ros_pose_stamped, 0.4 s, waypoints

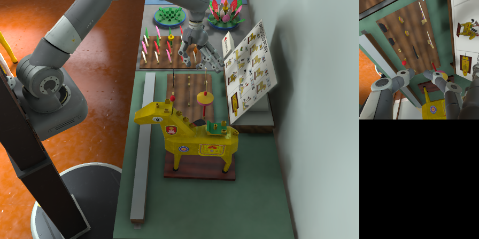R 685 -16 227, -15 -16 -98, 52 -86 6, 22, tips 0 -24 176, 30 125 157, 0 22 178, -30 125 156. Base. Camera -23 -949 1266, 35 52 -78, 82 -57 -1
pose: {position: {x: 0.6846, y: -0.0158, z: 0.2266}, orientation: {x: 0.958, y: 0.263, z: -0.096, w: 0.057}}
gripper: {position: 0.0219}
thumb: {thumb_x: 0.0000, thumb_y: -0.0237, thumb_z: 0.1760}
index: {index_x: 0.0303, index_y: 0.1245, index_z: 0.1568}
middle: {middle_x: 0.0000, middle_y: 0.0215, middle_z: 0.1777}
ring: {ring_x: -0.0303, ring_y: 0.1251, ring_z: 0.1564}
base: {forward: 0.0000, left: 0.0000, turn_left: 0.000}

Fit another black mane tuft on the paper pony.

pose: {position: {x: 0.6599, y: 0.0749, z: 0.1198}, orientation: {x: 0.908, y: 0.414, z: 0.036, w: 0.054}}
thumb: {thumb_x: 0.0000, thumb_y: -0.0237, thumb_z: 0.1761}
index: {index_x: 0.0303, index_y: 0.1241, index_z: 0.1572}
middle: {middle_x: 0.0000, middle_y: 0.0216, middle_z: 0.1777}
ring: {ring_x: -0.0303, ring_y: 0.1259, ring_z: 0.1564}
base: {forward: 0.0001, left: 0.0000, turn_left: 0.000}
